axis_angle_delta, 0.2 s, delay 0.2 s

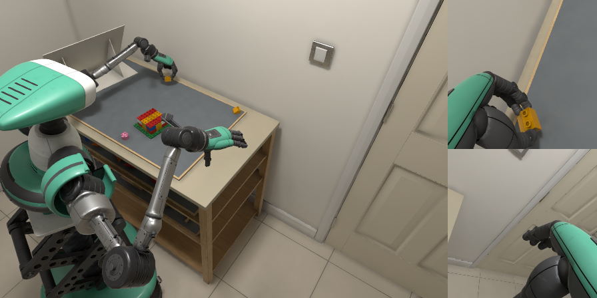R 469 -356 330, 27 0 -96, 96 1 27, 96, tips 15 -12 123, 21 106 124, 4 106 125, -13 107 122, -28 104 102. L 679 432 69, 0 1 -100, -93 38 0, 26, tips 15 -26 124, 24 -66 126, 7 -67 125, -9 -41 58, -21 -41 53. Base. Camera 64 -912 1071, 41 55 -73, 82 -58 2

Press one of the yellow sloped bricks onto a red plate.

right position: 0.0 0.0 0.0
left position: -4.2 -3.8 1.1; rotation: -0.02 0.01 -1.00 27.9; gripper: 1.1; thumb: 0.3 -2.5 -0.8; index: -0.2 1.4 -0.4; middle: -0.1 1.2 -0.4; ring: -0.1 -0.1 -0.1; little: 0.0 -0.1 -0.2
base: 0.0 0.0 0.0
